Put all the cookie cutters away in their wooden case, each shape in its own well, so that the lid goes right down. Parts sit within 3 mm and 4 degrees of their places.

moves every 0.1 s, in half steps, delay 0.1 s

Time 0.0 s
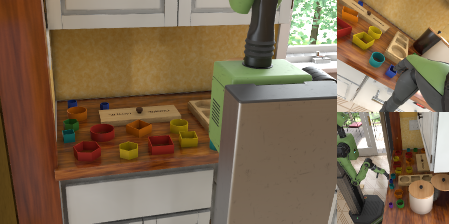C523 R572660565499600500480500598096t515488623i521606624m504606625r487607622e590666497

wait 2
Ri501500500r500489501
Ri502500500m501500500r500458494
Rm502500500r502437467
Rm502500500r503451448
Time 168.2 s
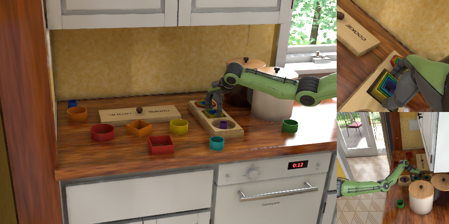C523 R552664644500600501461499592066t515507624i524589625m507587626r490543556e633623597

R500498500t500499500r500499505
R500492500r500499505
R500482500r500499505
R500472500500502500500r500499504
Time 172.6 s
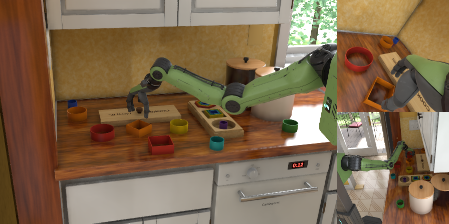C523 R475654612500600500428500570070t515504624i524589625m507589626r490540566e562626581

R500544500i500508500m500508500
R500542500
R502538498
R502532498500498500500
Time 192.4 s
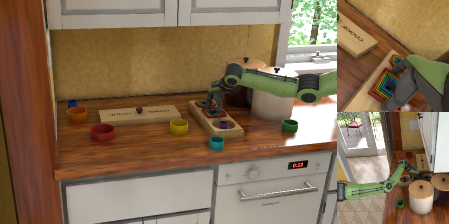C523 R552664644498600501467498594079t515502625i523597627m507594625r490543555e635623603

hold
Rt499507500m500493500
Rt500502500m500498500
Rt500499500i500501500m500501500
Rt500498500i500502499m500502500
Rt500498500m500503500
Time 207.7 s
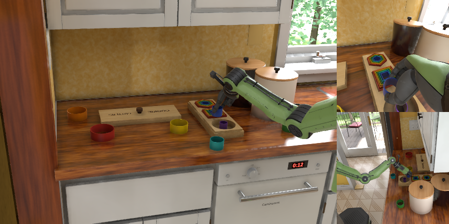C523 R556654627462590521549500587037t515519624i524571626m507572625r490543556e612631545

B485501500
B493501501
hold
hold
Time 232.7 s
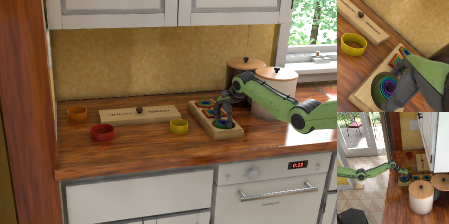C523 R559664619502600501462500592073t516502624i524591625m506591625r490541565e612623537

R500466500
R499462492500502500500
R500466478498502502500
R499476466498504502500
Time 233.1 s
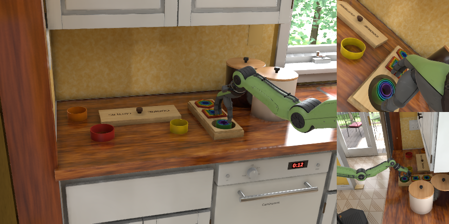C523 R559658618502600501462500592073t516503624i524591625m506591625r490540566e612622538

R498484462498504504500
R499492468
hold
hold
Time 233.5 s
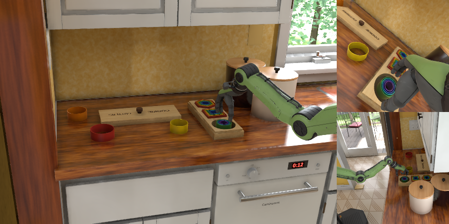C523 R559654611500600500464500593073t516503624i524591625m506591625r490540566e614628535

hold
hold
hold
B501500501
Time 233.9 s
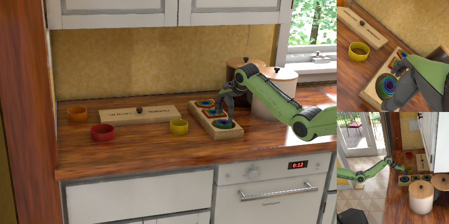C523 R559654611500600500464500593073t516503624i524591625m506591625r490540566e614628535

B509500505
R500500500 B524500513
B540501523
R490508505 B551501530
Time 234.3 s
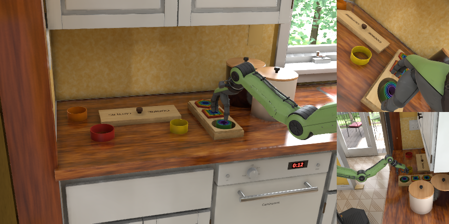C523 R552653612499600501462499593073t515503624i524591625m506591625r490540566e609628537

B554502531
B550501527
B538501521
R508494497 B521500510
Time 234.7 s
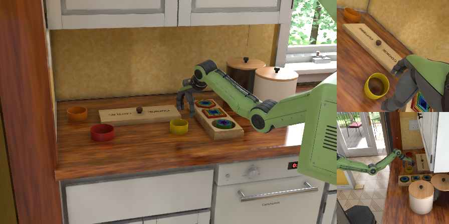C523 R519655620500600500455500589073t515503624i524591625m506591625r490540566e584628548

hold
hold
hold
hold
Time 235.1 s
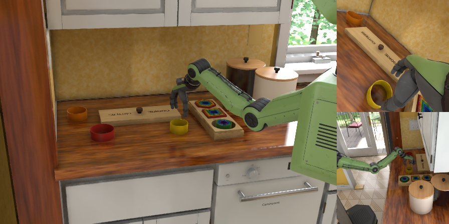C523 R515654620500600500454500589073t515503624i524591625m506591625r490540566e578628551

hold
R496516498t500495500i500505500m500505500
R498528496500498500500t500493500i500507500m500507500
R497540494
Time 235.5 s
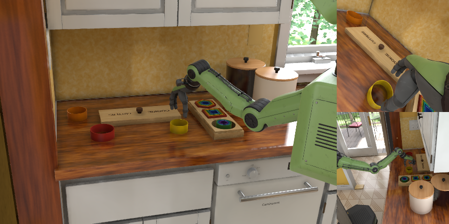C523 R515656620500600500453500589079t515500624i524594626m506594625r490540566e578628551

R496544496500498500500
R498542498500498500500
R500534500
R500524500
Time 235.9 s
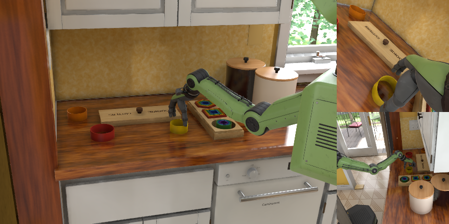C523 R514665619500600500452500588087t515496624i524598625m506597625r490540566e579631549

R500516500
hold
hold
hold
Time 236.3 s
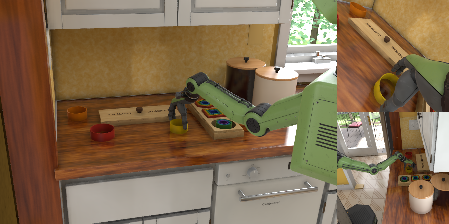C523 R514667619500600500452500588087t515496624i524598625m506597625r490540566e579632548

hold
hold
R502500500
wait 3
Rt500506500i500495500m500495500
hold
Rt499505500i500495500m500495500
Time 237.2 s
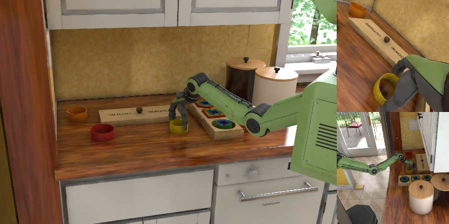C523 R515667619500600500452500588084t516497624i524596626m506596625r490540566e579632549

Rt499505500i500495500m500495500
Rt500505500i500495500m500495500
Rt500505500i500495500m500495500
Rt500499500i500495500m500499500
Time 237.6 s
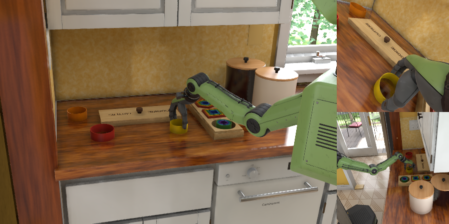C523 R515667619500600500452500588070t515504624i524589625m506589625r490540566e579632549

Rt500503500i500499500m500499500
Rt500509500i499498500m500497499r500500499
Rt501514500i499497500m500495499r500500497
R500494500i499495500
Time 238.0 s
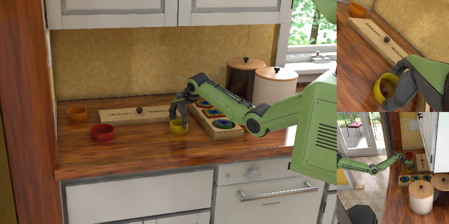C523 R515667619500600500452500588069t515505624i524588625m506588625r490540565e579632549

R500482500t501513500i500493500m500493500r500500497
R500468500r500500497
R500458500
R512454499500504500500t500513500r500500497
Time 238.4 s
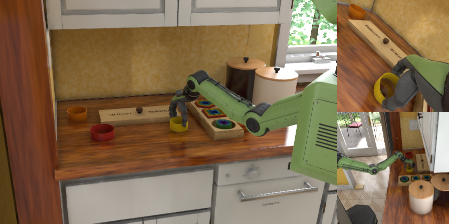C523 R514664620500600500452500588067t515506624i524588625m506588625r490540561e579631549

R530456499500510500500
R558466498500518500500r500501497
R582478498500526500500
R596490498500532500500
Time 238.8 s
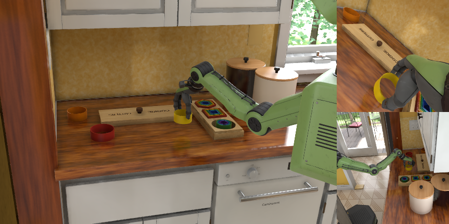C523 R520656619500600500458500591067t515506624i524588625m506588625r490541558e582632550

R598496498498534500500r500501499
R594498498498534498500
R590500499500534498500
R584500499500534500500
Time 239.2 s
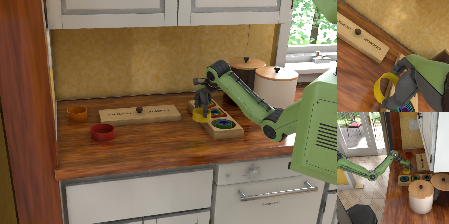C523 R540654619500600500480500598067t515506624i524588625m506588625r490542556e596638552

R580500498500536500500
R568498499500532500500
R552500499500524498500
R532500499498516498500
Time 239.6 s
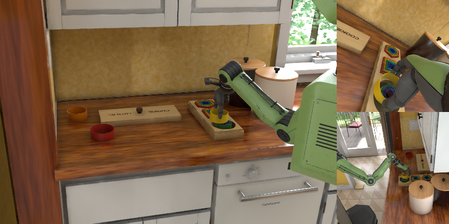C523 R556654618499600501504500600067t515506624i524588625m506588625r490542556e608640553

hold
R504500500
hold
hold
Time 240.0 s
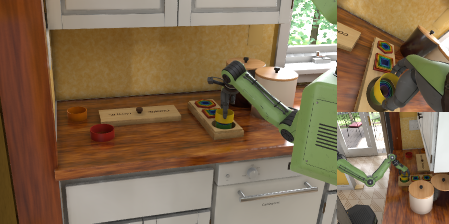C523 R560654618500600500512500599067t515506624i524588625m506588625r490542556e610640554

R498506498502492496500
R496514498501484492500
R496522498499486494500
R498526498
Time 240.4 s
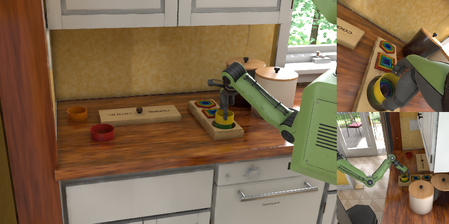C523 R560656618503600500505500600067t515506624i524588625m506588625r490542556e610640553

R498526500500498500500
R500522500
R500520500500498500500
R500520498500498500500
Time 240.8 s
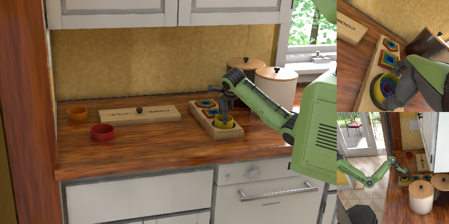C523 R560661618504600500503500600067t515506624i524588625m506588625r490542556e611642552

R498516500
R500512500
hold
hold
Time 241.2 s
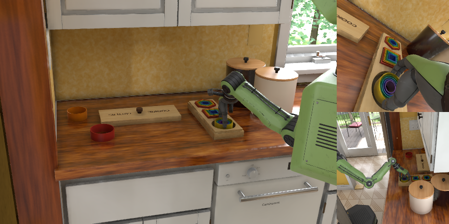C523 R560664618504600500502500600067t515506624i524588625m506588625r490542556e612643551

hold
Rt501506500i500497500m500497500
Rt500501500i500499500m500499500
Rt500499500i500502500m500501500
Rt500498500i500503500m500503500
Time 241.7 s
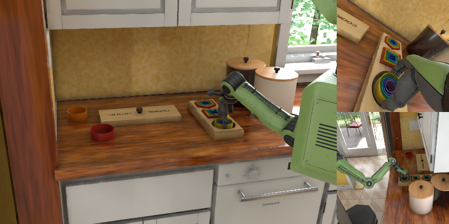C523 R560664618504600500502500600069t515504624i524588625m506588625r490542556e612643551

Rt500497500i500504500m500504500
hold
Rm500501500r500499504
Rr500498506
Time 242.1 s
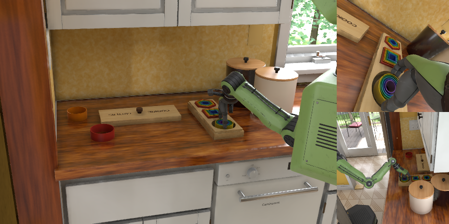C523 R560664618504600500502500600076t515502624i524592625m506592625r490542556e612643551

R500496500r500498506
R500488500r500499505
R500476500500502500500r500500504
R500468498
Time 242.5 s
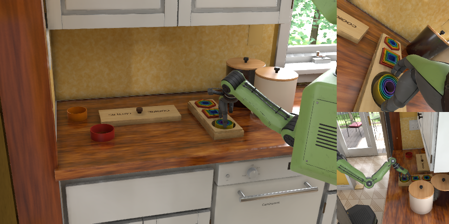C523 R560663618504600500502500600076t515501624i524592625m506592625r490540564e612643551

R492464505500500500500
R480466516500496500500
R463474530500490502500
R448484541500484502500
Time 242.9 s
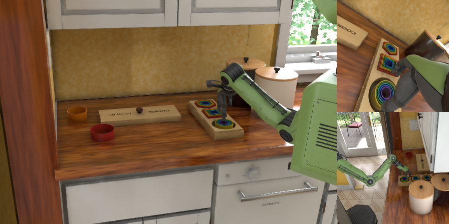C523 R557656620503600500501500600076t515501624i524592625m506592625r490540566e609640553

R439492548500480504500
R433496553500480504500
R440498546500482504500
R454498537500486502500
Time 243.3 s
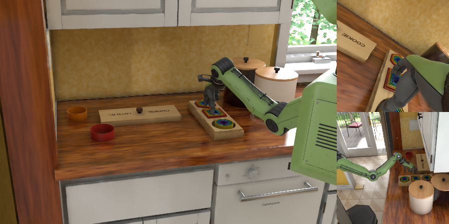C523 R544654630501600500488500599076t515501624i524592625m506592625r490540566e598633556

R472500523500492502500
R487500509
hold
hold
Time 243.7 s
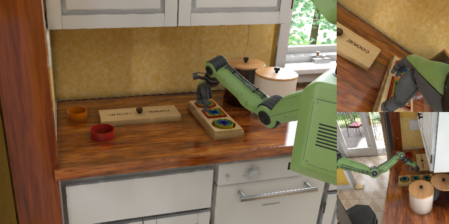C523 R539654634500600499483501599076t515501624i524592625m506592625r490540566e591628558

R500500500
B502500501
B509500505
B521500510
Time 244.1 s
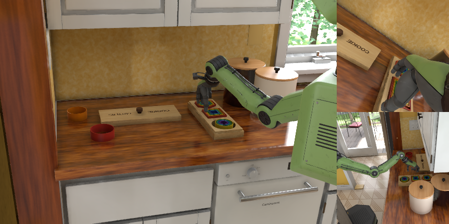C523 R539654634500600500483500599076t515501624i524592625m506592625r490540566e591628558

B533501518
B543501525
R492504501500498498500 B551502529
B559502530
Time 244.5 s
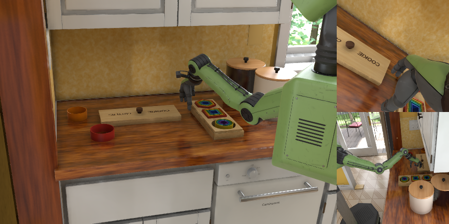C523 R518654639500600500478500598076t515501624i524592625m506592625r490540566e577628564

B565502533
R498502500 B569502533
R496502502500500500500 B571503535
B572503536
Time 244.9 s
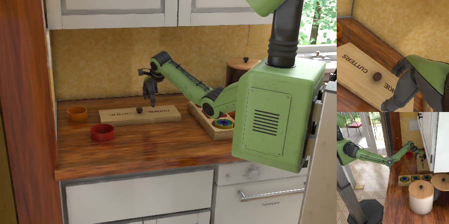C523 R479654644500600500469500595076t515501624i524592625m506592625r490540566e545628575

B570503535
B567502531
B561502529
B554502526
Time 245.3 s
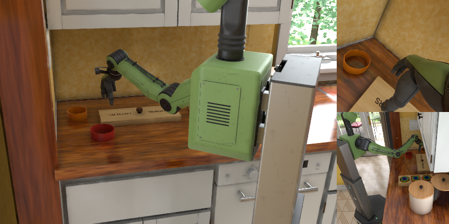C523 R436654646500600500459500591076t515501624i524592625m506592625r490540566e508628583

B545501523
B536501516
R506496499 B525501511
R506498499 B514501507
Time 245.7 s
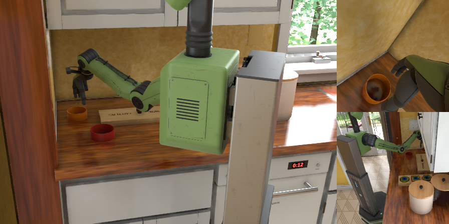C523 R409654645500600500454500589076t515501624i524592625m506592625r490540566e483628587

hold
hold
hold
hold
